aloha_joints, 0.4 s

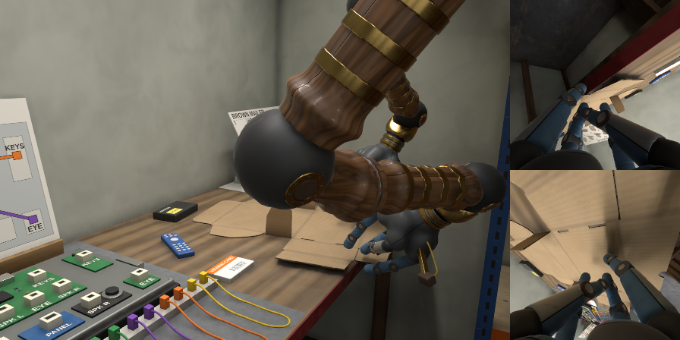R joints -32 75 127 104 -42 -83 126, 624 -267 52, 32 40 -86, -79 61 -1, 0, tips 0 28 161, 32 5 189, -1 36 190, -32 4 190. L joints 33 42 -134 113 -18 -92 25, 458 -46 30, 74 -7 -67, -7 98 -17, 0, tips 0 -25 162, 32 -5 190, -1 -34 190, -32 -4 189. Torso joints 445. Base. Camera 30 727 401, 68 -70 -22, -72 -70 1
[0.582, 0.729, -2.335, 1.974, -0.321, -1.607, 0.441, 0.00, 0.000, -0.025, 0.162, 0.032, -0.005, 0.190, -0.001, -0.034, 0.190, -0.032, -0.004, 0.189, -0.564, 1.311, 2.224, 1.809, -0.732, -1.445, 2.204, 0.00, 0.000, 0.028, 0.161, 0.032, 0.005, 0.189, -0.001, 0.036, 0.190, -0.032, 0.004, 0.190, 0.445, 0.000, 0.000, 0.000]

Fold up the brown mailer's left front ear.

[0.597, 0.731, -2.358, 1.965, -0.382, -1.556, 0.509, 0.00, 0.000, -0.027, 0.161, 0.033, -0.006, 0.189, -0.001, -0.033, 0.189, -0.032, -0.004, 0.189, -0.562, 1.288, 2.239, 1.766, -0.724, -1.416, 2.215, 0.00, 0.000, 0.027, 0.160, 0.033, 0.005, 0.190, -0.001, 0.032, 0.190, -0.032, 0.004, 0.190, 0.445, 0.000, 0.000, 0.000]
